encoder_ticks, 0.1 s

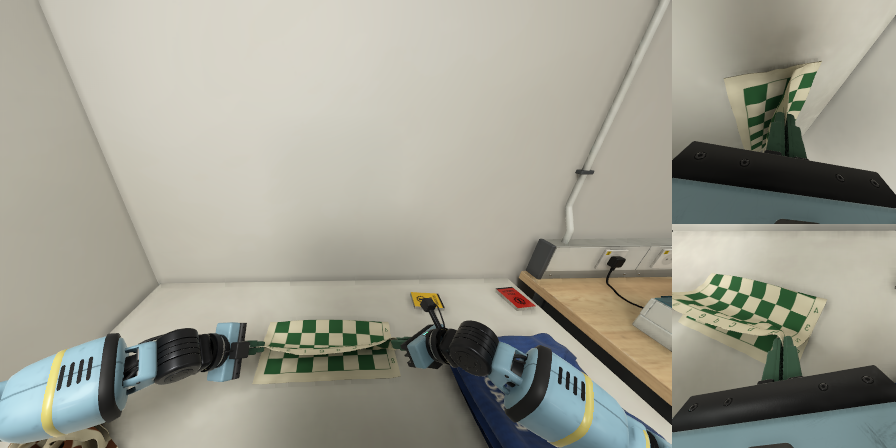R joints 43 45 -49 108 48 -51 -164, 508 -162 939, 55 47 -69, 58 -81 -8, 2. L joints 68 58 -85 111 44 -35 -29, 499 201 937, 58 -43 -69, 77 2 64, 2. Torso joints 515. Base. Head 0 25. Camera 107 0 1473, 91 0 -42, 0 -100 0
2540,2558,1485,3279,2598,1471,179,2,2825,2706,1086,3310,2549,1652,1718,2,515,0,0,2048,2048,2333

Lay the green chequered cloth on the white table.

2553,2583,1416,3287,2566,1508,186,0,2788,2704,1086,3317,2499,1649,1752,0,515,0,0,2048,2048,2335
